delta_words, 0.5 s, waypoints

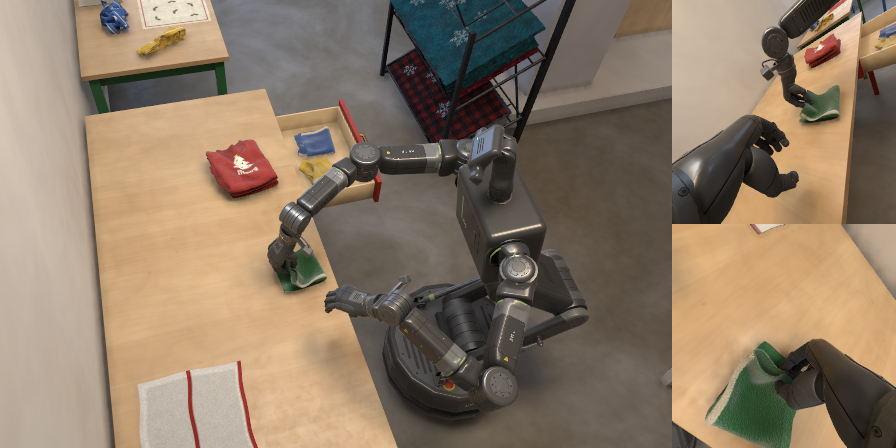R -47 1561 1055, 36 92 17, -83 40 -40, 0, tips 16 42 122, 21 57 125, 5 57 124, -13 54 122, -28 55 109. L 108 1461 859, -20 97 13, 82 24 -52, 39, tips 15 -20 124, 21 -74 125, 4 -74 125, -13 -75 122, -28 -77 109. Base. Camera 2383, 5 78 62, 100 -6 0

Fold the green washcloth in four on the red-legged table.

R left 5 down 9 near 2 tipaway 1 tipright 1t501513494i499490496m500497499r500501500l500500500 L up 1 tipaway 0 open 1t500500500i500501500m500500500r500500500l500500500 B500500500
